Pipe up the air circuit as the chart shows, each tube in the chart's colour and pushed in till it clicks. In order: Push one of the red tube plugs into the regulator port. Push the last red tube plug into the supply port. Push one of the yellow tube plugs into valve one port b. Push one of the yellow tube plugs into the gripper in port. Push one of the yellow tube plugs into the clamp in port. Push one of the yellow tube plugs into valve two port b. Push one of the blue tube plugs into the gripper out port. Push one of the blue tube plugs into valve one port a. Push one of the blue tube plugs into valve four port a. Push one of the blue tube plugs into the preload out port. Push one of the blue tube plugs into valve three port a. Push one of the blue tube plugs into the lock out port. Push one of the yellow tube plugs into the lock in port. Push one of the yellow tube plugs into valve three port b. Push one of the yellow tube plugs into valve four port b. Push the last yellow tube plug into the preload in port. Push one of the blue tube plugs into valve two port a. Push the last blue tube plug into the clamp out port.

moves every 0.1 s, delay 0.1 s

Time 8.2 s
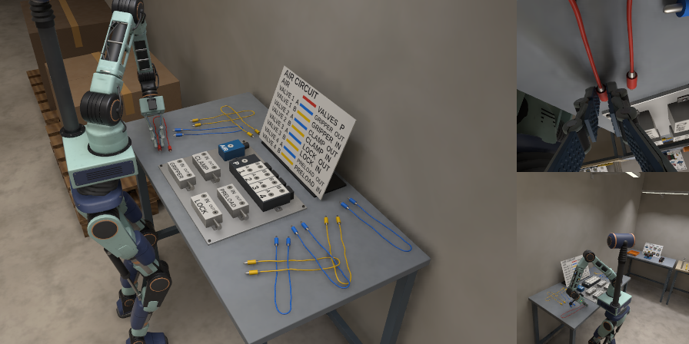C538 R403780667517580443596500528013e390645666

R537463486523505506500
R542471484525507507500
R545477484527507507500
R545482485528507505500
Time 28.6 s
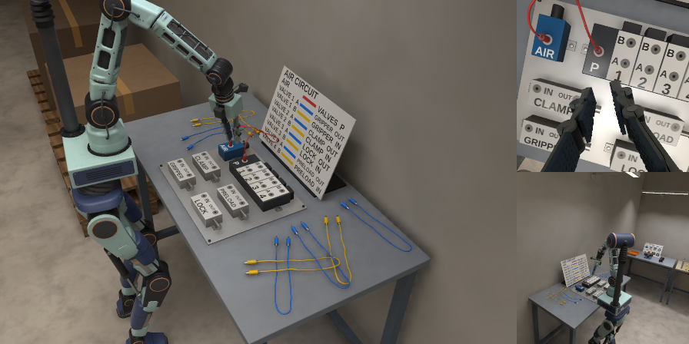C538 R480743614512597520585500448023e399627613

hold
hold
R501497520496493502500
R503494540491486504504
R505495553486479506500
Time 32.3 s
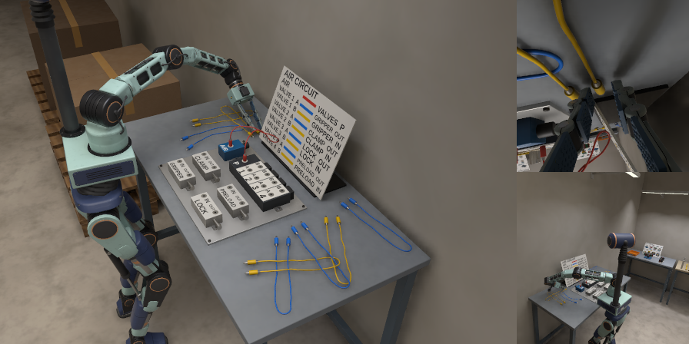C538 R500788702545564438581500559027e416704687

hold
R500506500
hold
hold
R500504500
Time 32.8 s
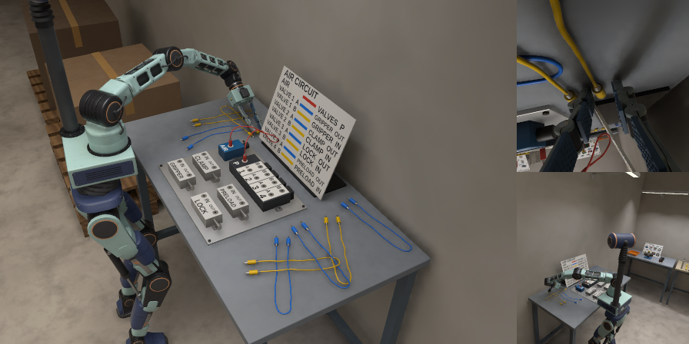C538 R500788702546564438581500559027e416705687

R500503500501500501490
R500503500501500501490
R500503500501500501490
R500502500500500500491
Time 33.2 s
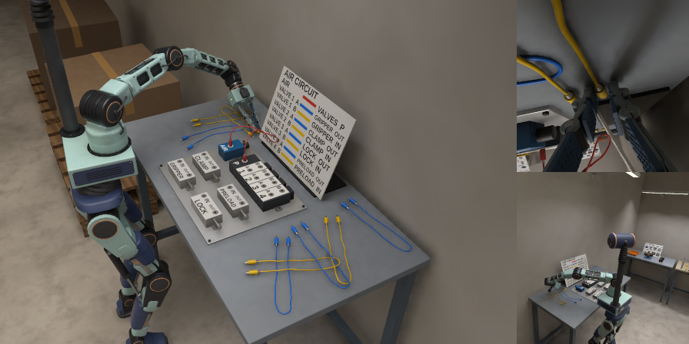C538 R500789702545564438581500559014e416704687

R500502500500500500492
R500502500500500501493
R500502500500500501493
R499502500500500500494
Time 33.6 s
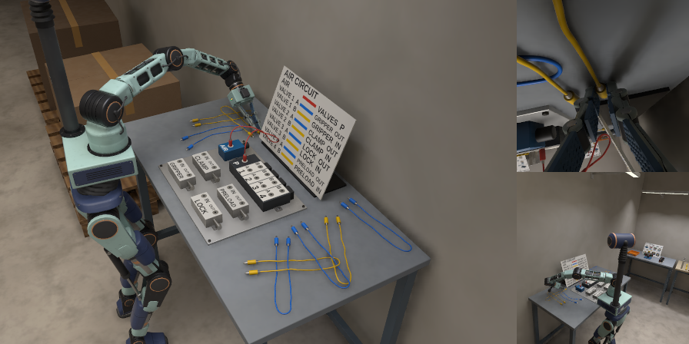C538 R500789702545564438581500559013e416705687

R498499499501500500500
R494485496502500502500
R489468491504501503500
R482457481509503506500
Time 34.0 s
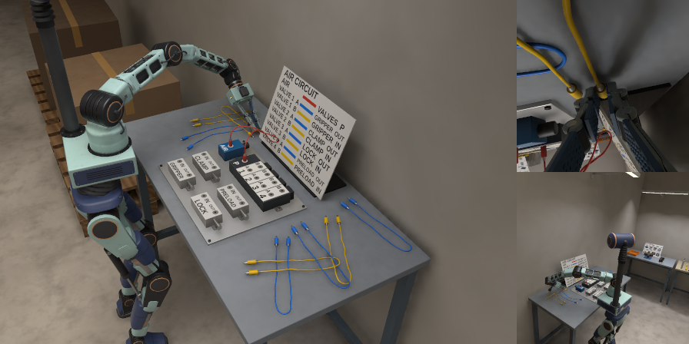C538 R498782700544567440581499559013e414693686

R478457470513505510500
R478460460517506512500
R480466456519506513500e499426448
R483471452520507514500
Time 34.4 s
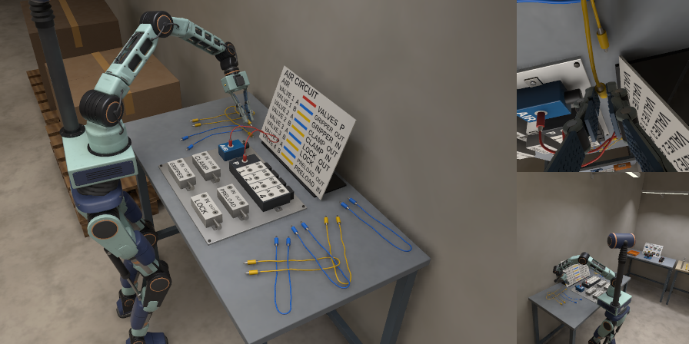C538 R488764682527587459585499552013e411658669

R486475450522507514500
R491479448524507514500
R494482447524507514500
R498485448524507513500
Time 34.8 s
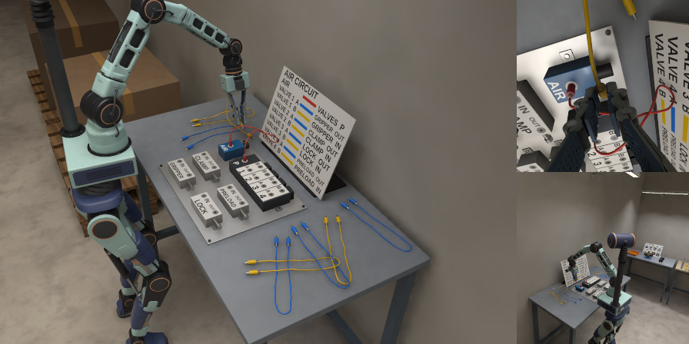C538 R484756663508599485590499544013e413639640

R501487446525507513500
R504490446526507512500
R508493445526507510500
R513495445525507509500
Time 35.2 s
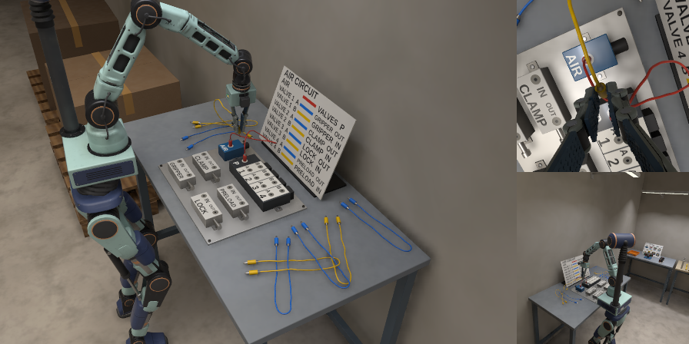C538 R486752637491596527594500533013e418635616

R518499444524506508500e532521456
R525506448522506507500
R531512454520505506500
R534522468516504504500
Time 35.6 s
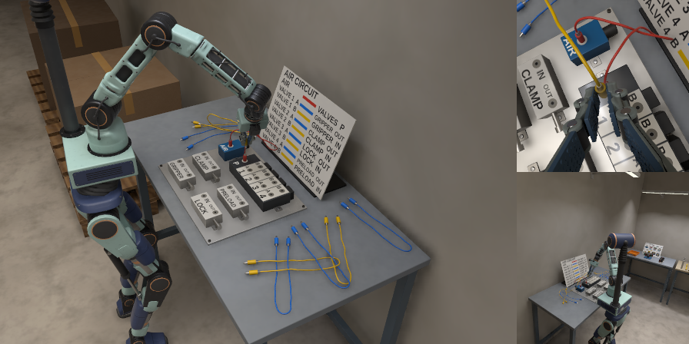C538 R495754617485583553596501527013e434648597

R532530486511503502500
R523532503505502501500
R512527511
R504516510
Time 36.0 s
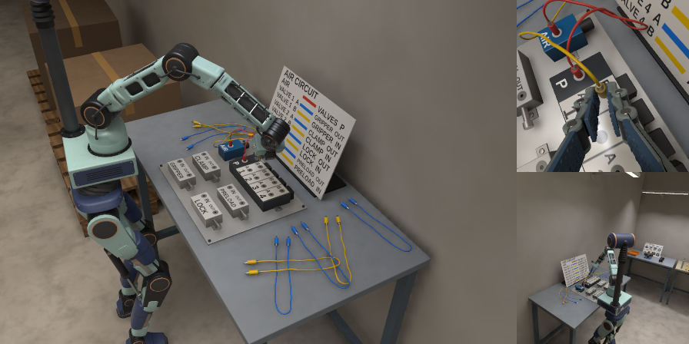C538 R505766616484577562597500524013e445663590

hold
hold
R500500500
hold
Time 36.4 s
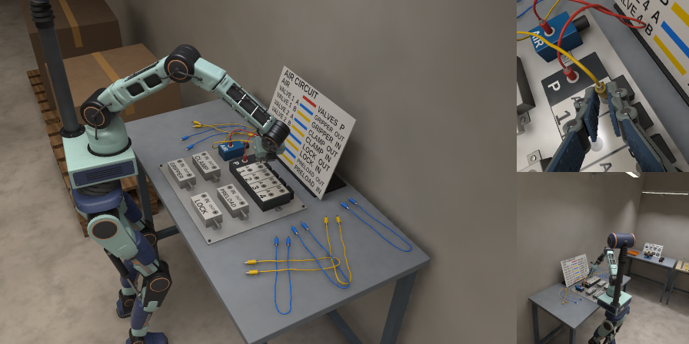C538 R505767616485577562597500524013e445664591

hold
hold
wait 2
R500504500499500501500
R500509501499500502500
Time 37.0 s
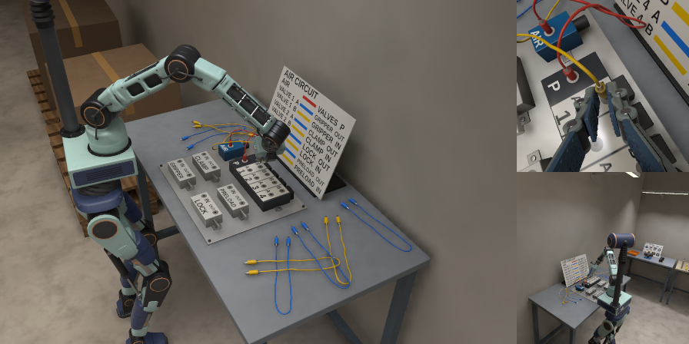C538 R505767617485577562597500524013e446664591

R500510501
R500508500
R500506500
R500506500
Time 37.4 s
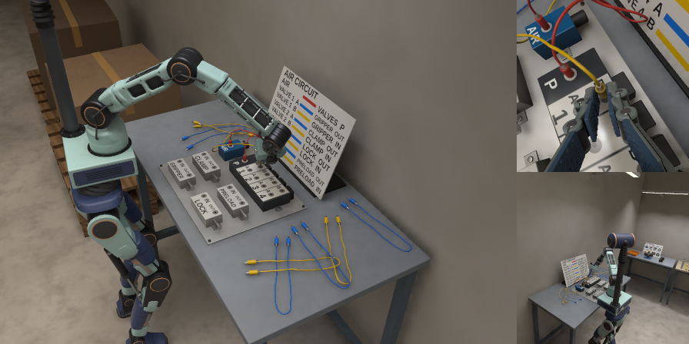C538 R505772617483577561597502524013e447666591

R500507500
R500508499
R500509499
R500508499
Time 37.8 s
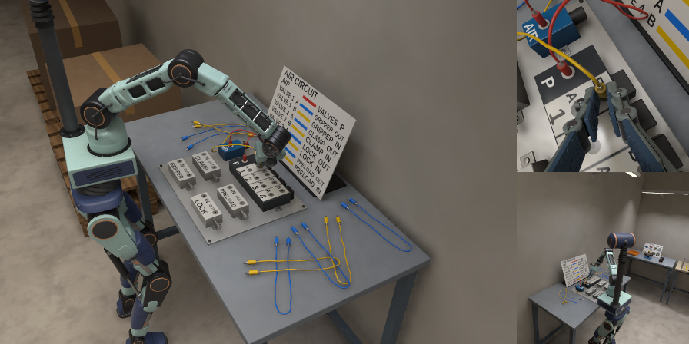C538 R505773617483577562597502524013e448668590

R500509499
R500510498
R501511498
hold
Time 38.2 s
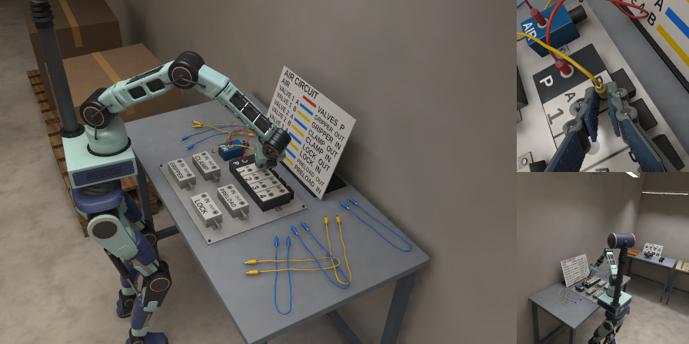C538 R505775617483576562597502524013e449669590

R500508499
R500508500
R500508501
R500507501
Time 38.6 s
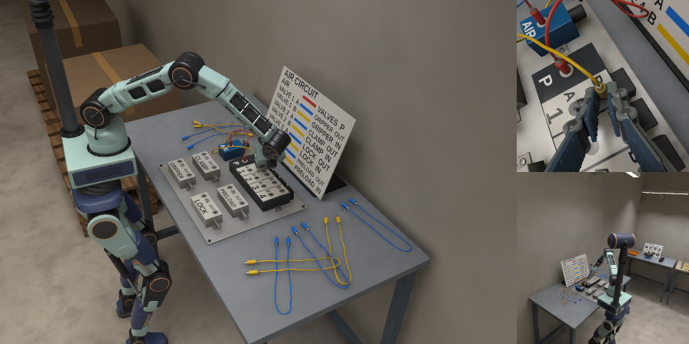C538 R505775617483576562597501524013e448669590

R500504501
R500502500
R500500500
R500499500
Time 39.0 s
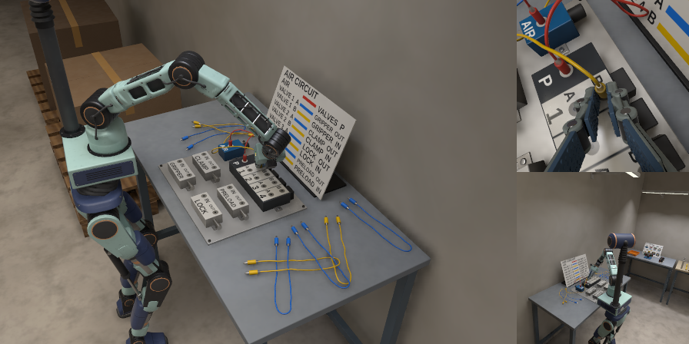C538 R505775617483577561597502524013e448668590

hold
hold
R500499500500500500510
hold
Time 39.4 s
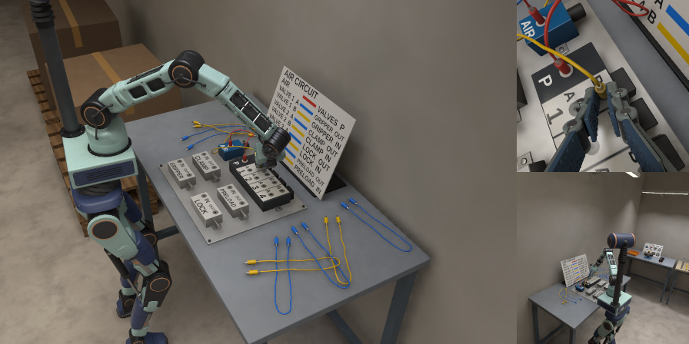C538 R505775617483578561597502524013e448668590

hold
hold
R501495495
R503485486
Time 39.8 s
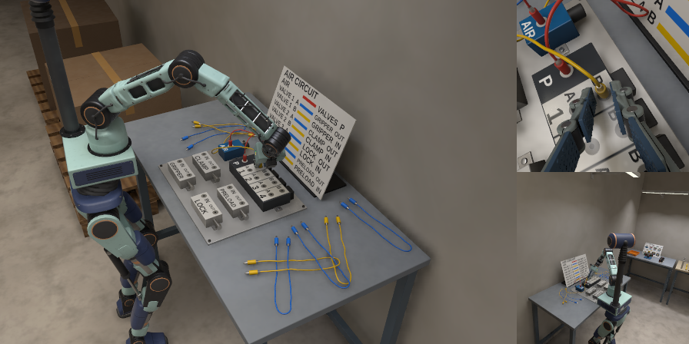C538 R505774617483577561597502524023e448668590

R505477479500500499500
R506474477501500498500e495493495
R505472481500500498500e494491497
R504466487498499499500
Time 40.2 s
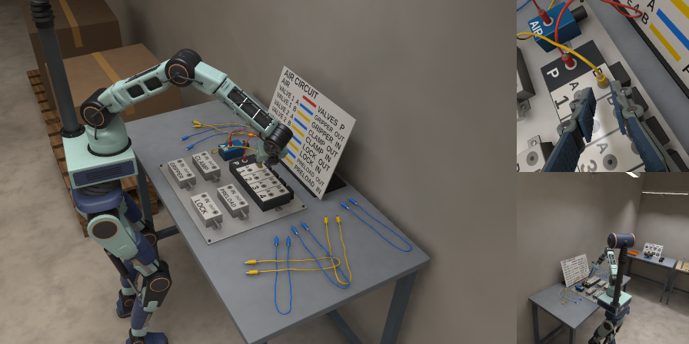C538 R508763607485578561597500524023e445664588

R499462503495498499503
R493462527490497498503
R489466546486495496500
R486474556483494495500
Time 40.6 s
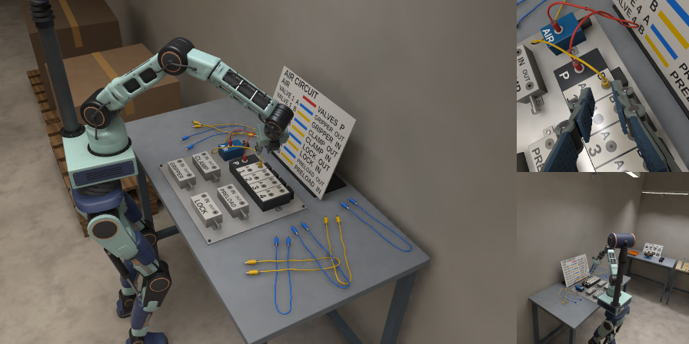C538 R506749613486584552596500527026e437651598

R485484558481494495500
R485490559480494494500
R486494558479493493504
R486497559479493492500
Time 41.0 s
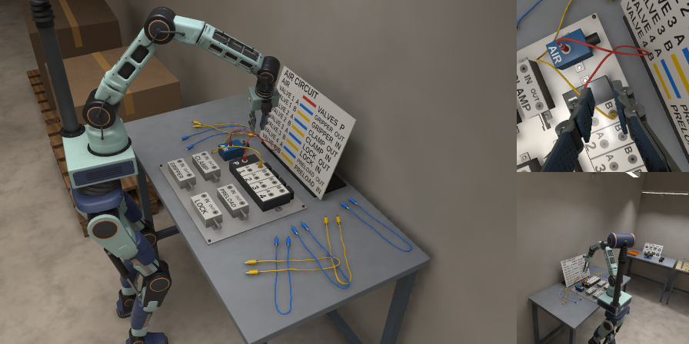C538 R499742642492597521593500537028e424640618

R486501559479493491500e478495548
R486504559479493490500
R486507559479493490500
R486510559480493490500
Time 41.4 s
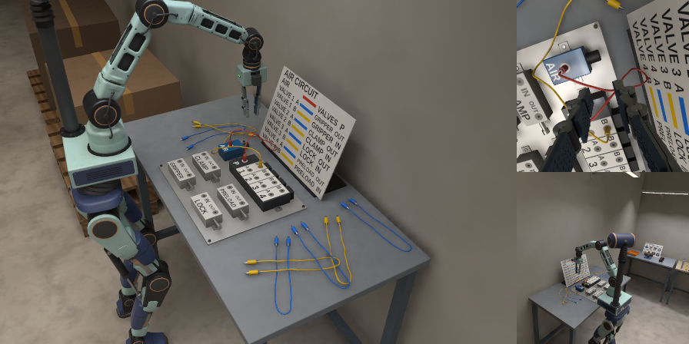C538 R493743667505599490589500546030e416640639

R486514559481493489500
R486519557483494489500
R487525556485494490500
R488531553486495491500
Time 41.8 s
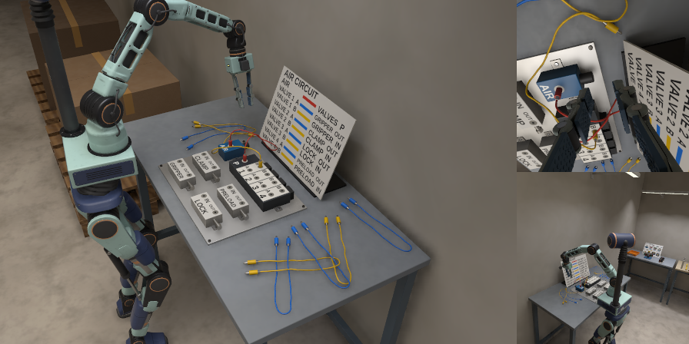C538 R488749689520592468585500553030e412652662

R490537546489496493500
R491543537494497495500
R494543524e498536526
R498538511500499499500e500526516
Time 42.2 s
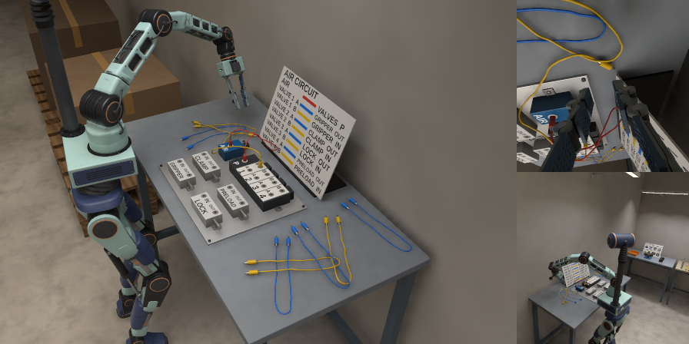C538 R483766708530585456582500557030e410671679

R500527504
R500512501501500500500
hold
R500500500
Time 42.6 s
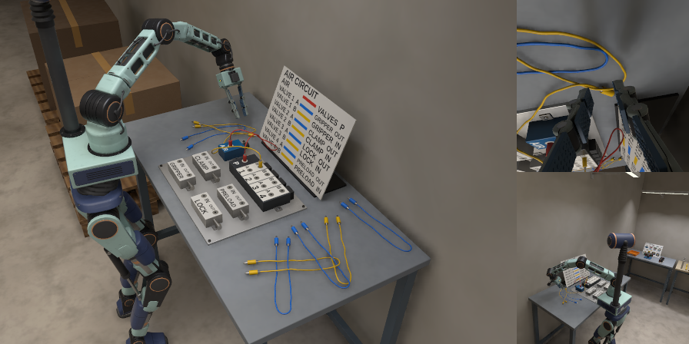C538 R483775710531585457582500558030e411675681

hold
hold
R498485498503509502500
R496472495507520504500
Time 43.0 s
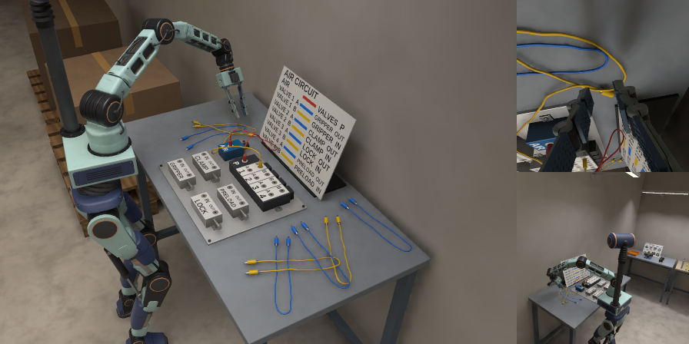C538 R483773709528586457584500554030e412674680

R494472488512528505500
R490482482514533505500
R488491479514535504500
R488497478515535502500
